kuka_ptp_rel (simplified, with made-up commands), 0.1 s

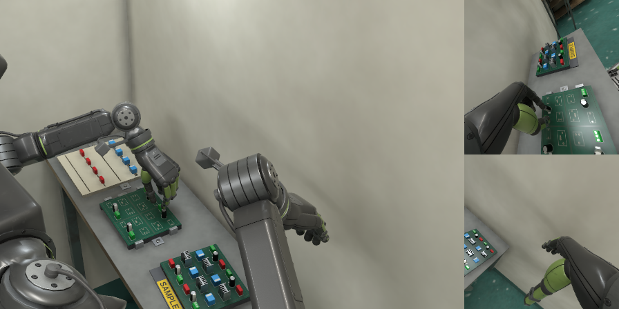R joints 65 67 -38 131 -111 98 -127, 411 -269 309, 0 0 -100, 100 0 0, 96, tips 15 -12 123, 21 106 124, 4 106 125, -13 107 122, -28 104 102. L joints 35 32 -30 87 72 -81 -50, 494 174 57, 0 1 -100, -25 97 1, 7, tips 15 -31 124, 16 -63 126, 6 -44 74, -10 -40 66, -22 -39 59. Torso joints 450. Base. Camera -88 -646 940, 57 57 -59, 73 -68 6

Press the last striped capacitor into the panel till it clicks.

L: PTP_REL {A1 -0.18, A2 -0.08, A3 -0.07, A4 -0.25, A5 -0.09, A6 0.27, A7 -0.27}
L: GRIP(6.8)
